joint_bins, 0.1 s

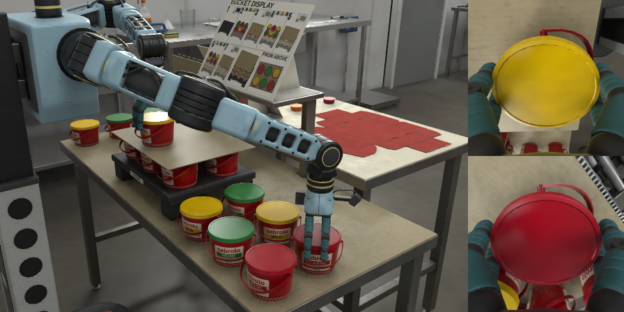R joints 59 71 -85 60 -86 64 -56, 432 -573 66, 0 0 -100, -72 -70 0, 112, tips 19 -66 131, 19 67 131, -19 67 131, -19 -67 131. L joints 102 19 -104 119 95 -75 95, 322 1 232, 0 0 -100, -100 5 0, 105, tips 19 60 132, 19 -62 132, -19 -62 132, -19 61 132. Torso joints 709. Base. Camera -302 -1279 675, 54 76 -37, 81 -58 -1

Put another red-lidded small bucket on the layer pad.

128 128 128 128 128 128 128 212 128 137 130 128 114 130 128 115 130 128 142 130 128 128 128 128 127 128 128 207 128 140 128 127 109 132 127 109 132 127 147 132 128 128 128 128
